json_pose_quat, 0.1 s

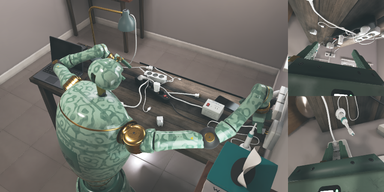R 576 -584 1072, 8 -24 -97, 96 28 1, 20. L 455 240 1006, 38 -66 -65, 87 50 0, 110. Base. Camera -332 -769 2029, 49 53 -70, 72 -69 -2
{"right": {"position": [0.576, -0.584, 1.072], "rotation": [0.106, 0.595, 0.793, -0.074], "gripper": 0.020}, "left": {"position": [0.455, 0.240, 1.006], "rotation": [0.364, 0.456, 0.784, -0.210], "gripper": 0.110}, "base": [0.000, 0.000, 0.000]}

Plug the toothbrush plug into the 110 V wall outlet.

{"right": {"position": [0.574, -0.587, 1.071], "rotation": [0.106, 0.595, 0.793, -0.076], "gripper": 0.000}, "left": {"position": [0.455, 0.239, 1.006]}}
